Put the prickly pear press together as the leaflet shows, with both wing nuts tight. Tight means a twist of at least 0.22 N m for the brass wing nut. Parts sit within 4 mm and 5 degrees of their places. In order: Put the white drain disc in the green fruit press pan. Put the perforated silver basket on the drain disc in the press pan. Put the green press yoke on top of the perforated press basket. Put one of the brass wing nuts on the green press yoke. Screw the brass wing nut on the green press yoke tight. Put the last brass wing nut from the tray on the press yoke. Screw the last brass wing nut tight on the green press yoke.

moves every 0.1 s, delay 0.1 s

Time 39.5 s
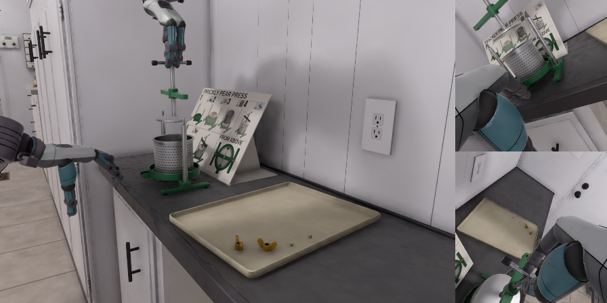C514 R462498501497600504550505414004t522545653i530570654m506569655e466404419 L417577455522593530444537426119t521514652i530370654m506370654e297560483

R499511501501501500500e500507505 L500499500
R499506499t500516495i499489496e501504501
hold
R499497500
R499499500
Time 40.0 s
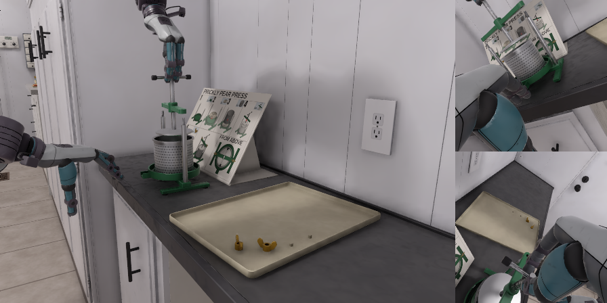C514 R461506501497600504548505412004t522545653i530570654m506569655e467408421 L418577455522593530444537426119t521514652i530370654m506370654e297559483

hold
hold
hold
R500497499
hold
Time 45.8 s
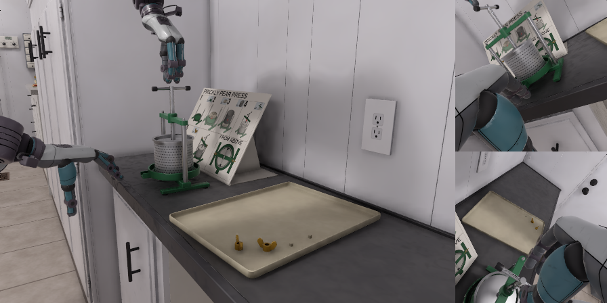C514 R460505501496600506553507416030t521533653i530583655m506583655e468408419 L417577455522593530444537426119t521514652i530370654m506370654e297559483

hold
hold
Rt500499500i500502500m500499499
Rt500489502i498514503m501490493
Rt499473502i495527502m501477473
Rt501465500i494538499m502476455
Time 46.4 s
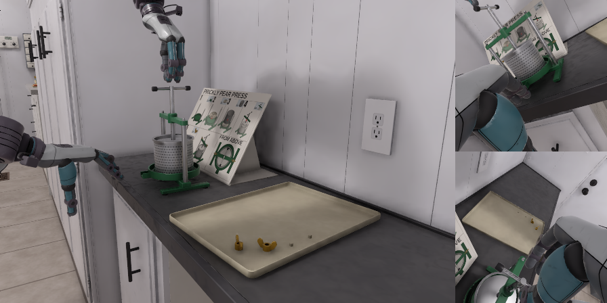C514 R460505501496600506554507416033t521530654i530587656m506580652e468408419 L418577455522593530444537426119t521514652i530370654m506370654e297560483

Rt501466497i494532495m503486453
Rt501477496m502494468
Rm500498487
Rm500498494
hold
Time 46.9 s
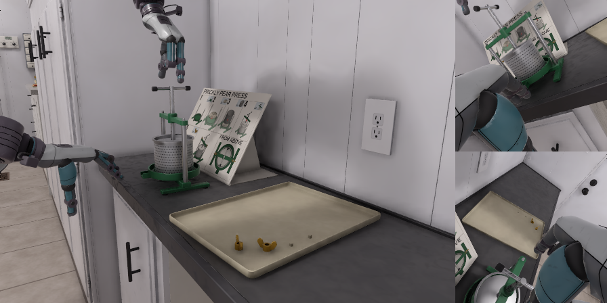C514 R460505501496600506553507416082t522487652i522625654m509555596e468408419 L418577455522593530444537426119t521514652i530370654m506370654e297560483

Rt499506501i499498500
R501497498t500510501i499495500
R502494495500501500500t499512501i499493500
R507492488500504500500t500511501i500494499
R512493479500506500500t500510500i500495498
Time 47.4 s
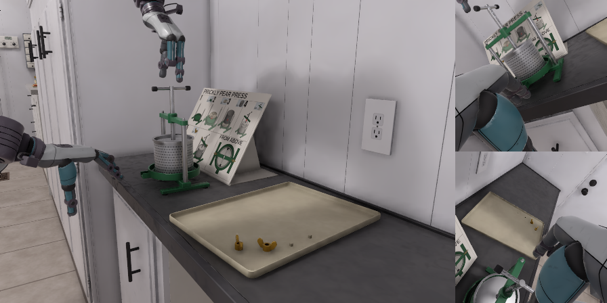C514 R461504500496600506553507415069t522496653i521617656m508554593e468407418 L418577455522593530444537426119t521514652i530370654m506370654e297560483

R519496468500509500500t500511500i500495499
R524500459499511500500t500510499i500493499
R526507456499512500500t500510494i500491496e512499465
R525513457499513500500t502511487i501489491
R523519459499512500500t502510484i502490486
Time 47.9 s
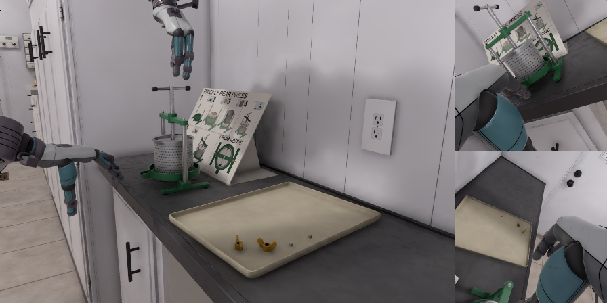C514 R471504482497600506537507407047t522512652i522605653m508554593e474406402 L418577455522593530444537426119t521514652i530370654m506370654e297559483

R523527460498511500500i503491485
R523529462498511500500t501506492i502491490
R523530462499511500500t501507496i502491495
R522531462499511499500t500510498i501490499e508515474
R521531462499511499500t500508499i501490500e506513478
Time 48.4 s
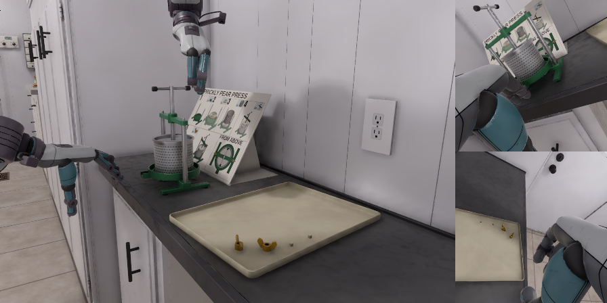C514 R484517461498600505516505401025t524526634i525588635m508554593e480414385 L418577455522593530444537426119t521514652i530370654m506370654e297559483

R521531463499511500500i500495500
R522530463499511500500t500505500i500495500
R522532462499511500500t500506500i500497500
R523531462499510500500t500498499i500497499m500500499
R522532462499510500500t500497500i500499500m500501500
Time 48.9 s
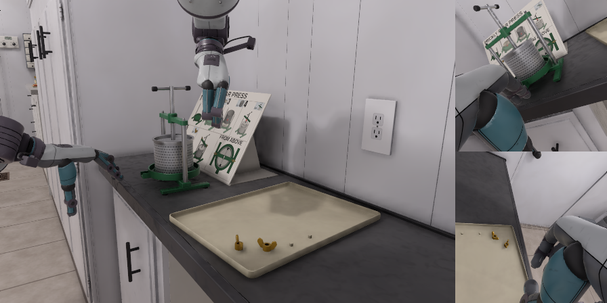C514 R496534440499600504495504400009t524536634i526578635m508554593e484423372 L417577455522593530444537426119t521514652i530370654m506370654e297559483

R522531463499511499500t500499500
R522531462499511499500t500503500e502529472
R521531462499511500500t500505500e501530472
R522532461499511500500t500502499i500497499m500499499e500525479
R523530463500510499500t500500501i500500499m500499500e499518483
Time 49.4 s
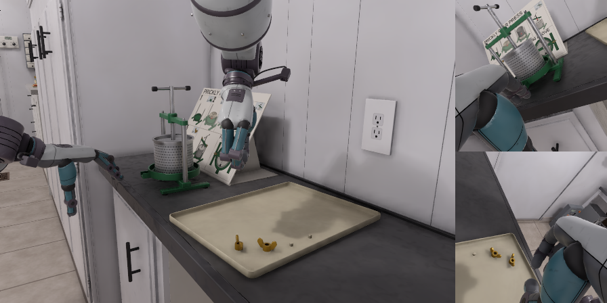C514 R509552419499600502475501403009t524537633i526577635m508555593e485437358 L417577455522593530444537426119t521514652i530370654m506370654e297560483

R520532466500509499500t500501500i500501500e498523484
R516534471499508500500e497532484
R512532478499506500500
R508531485500504499500
R505522494
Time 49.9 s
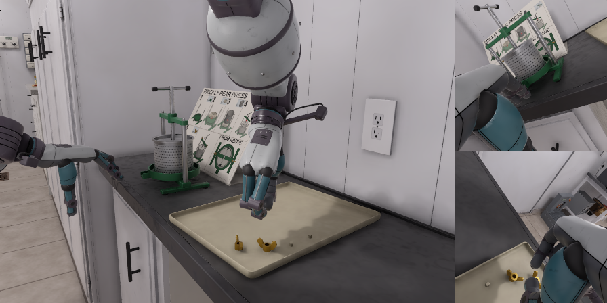C514 R519570402499600500459500409007t524539633i526577635m508554593e484451350 L417577455522593530444537426119t521514652i530370654m506370654e297559483

R500516498500501499500
R500508501
R500502500500500500500
hold
R500500500
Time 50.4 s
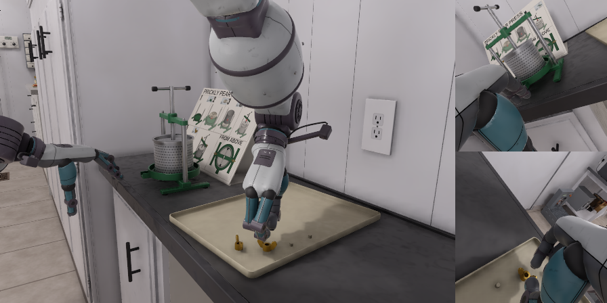C514 R520577401500600501457501410007t524539633i526577635m508554593e484456351 L418577455522593530444537426119t521514652i530370654m506370654e297559483

hold
hold
hold
R500501500
hold
hold
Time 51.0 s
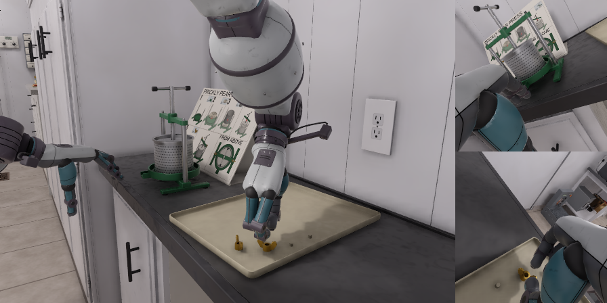C514 R520578401500600501457501410007t524539633i526577635m508554593e484456351 L418577455522593530444537426119t521514652i530370654m506370654e297559483

hold
R499502498
R498505497
R498510496
R498512496
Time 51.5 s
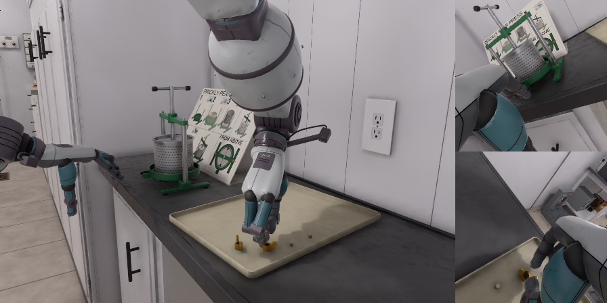C514 R520579400500600501457501410007t524539633i526577635m508554593e484456351 L418577455522593530444537426119t521514652i530370654m506370654e297559483

R499511498
R500508500
R500504500
hold
Rt500501500i500498500
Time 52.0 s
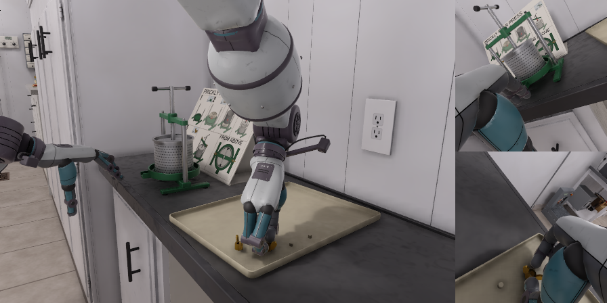C514 R519584399500600501457501410007t524539633i526577635m508554593e484459352 L418577455522593530444537426119t521514652i530370654m506370654e297559483

Rt500505500i501495500
R500500500499500500500
Rt500504500i501495500
Rt500499500i499500500
Rt500500499i500498499m500500499
R500501500t500502498i500497498m500500496
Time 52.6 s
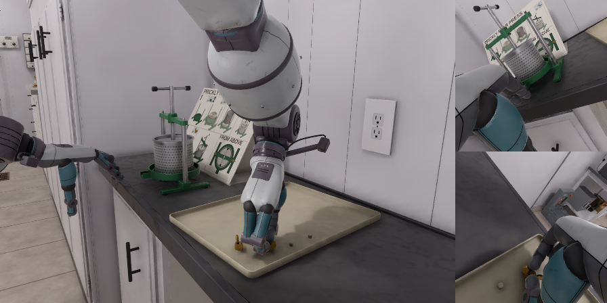C514 R519583399500600500457500410001t524542634i527573636m508554593e484459352 L418577455522593530444537426119t521514652i530370654m506370654e297559483

hold
Rt500503499i500497499m500500496
Rm500500496
Rm500500496
Rm500500496
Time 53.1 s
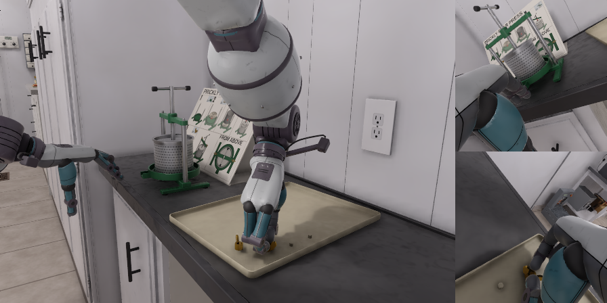C514 R519583399500600500457500410001t524542633i527573635m509554588e484459352 L418577455522593530444537426119t521514652i530370654m506370654e297559483

R500500500
R500499500i501496498m500501497
R500496500
R500494500
R500489500t501504499m500500499
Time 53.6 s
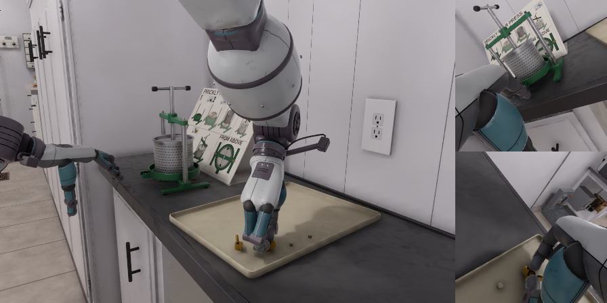C514 R519583399500600500457500410001t524542633i527572635m509555582e484459352 L418577455522593530444537426119t521514652i530370654m506370654e297559483

R499485502500498500500m500500498
R496479507500494500500
R492475514500490500500
R487472522500483500500t500504498i500496499m500501498e502478505
R483472530500477501500e503476512
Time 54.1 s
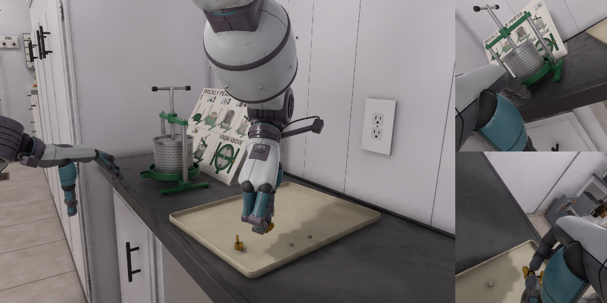C514 R517573402500600500465500406001t524542633i527572635m509555580e484453350 L418577455522593530444537426119t521514652i530370654m506370654e297559483

R480473536500473500500
R478476537499471500500
R479476538499470500500
R479476538500470500500
R478476538500470500500e500477519
